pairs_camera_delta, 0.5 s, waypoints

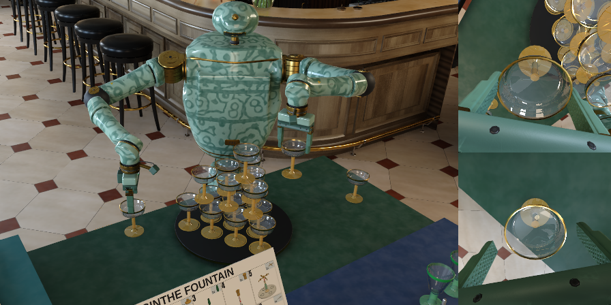R -336 165 1788, -3 88 48, 7 48 -88, 110. L 218 -21 1719, -1 88 47, -88 -22 41, 87. Base. Camera 1136, 3 -88 -47

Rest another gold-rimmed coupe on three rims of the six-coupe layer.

R: position x=+0 y=+0 z=+0 | L: position x=-157 y=-80 z=+29 rotation rx=+0.2 ry=-0.1 rz=+0.3 grip=-3 | base forward=+0 left=+0 turn_left=+0.0
